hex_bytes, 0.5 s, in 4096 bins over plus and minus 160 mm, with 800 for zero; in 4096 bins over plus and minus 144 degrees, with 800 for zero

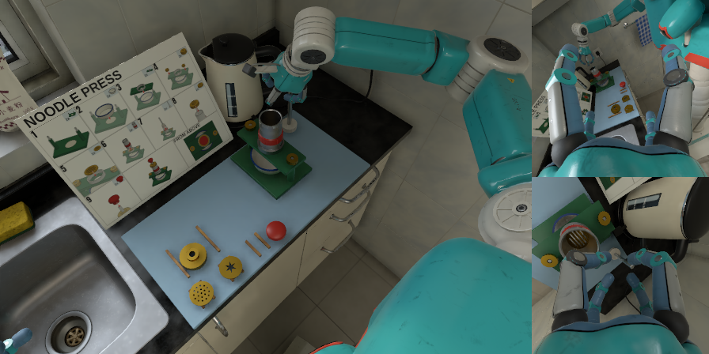R 21 546 591, -24 89 39, 56 -20 80, 34, tips 0 -25 121, 22 0 120, 0 22 120, -22 0 120. L -253 430 22, 79 14 59, 60 -34 -73, 126, tips 0 73 123, 73 0 123, 0 -73 123, -73 0 123. Base. Camera 771, -1 83 55, 100 1 0

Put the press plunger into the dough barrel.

7A0A66A357D7806794E3E8008597F57A78007FF8007A77FF85F8007FF800800800800800800000800800800800800800800800800800800800800800800
